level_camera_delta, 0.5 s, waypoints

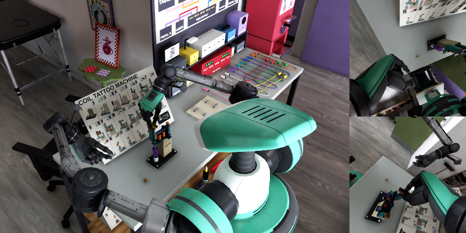R -93 840 949, -3 100 -4, -69 -5 -72, 0, tips 15 35 124, 16 57 125, 6 45 62, -10 43 56, -22 42 51. L -245 857 794, 93 26 -25, 20 -95 -23, 11, tips 15 -28 124, 15 -65 126, 7 -43 74, -10 -41 66, -21 -39 60. Base. Camera 1950, 0 65 76, 100 0 0

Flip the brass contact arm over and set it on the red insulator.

R500504500t502517494i503483493m500500501r500500500l500500500 L500500500500500500499t500500500i500499499m500500499r500500500l500500500 B500500500
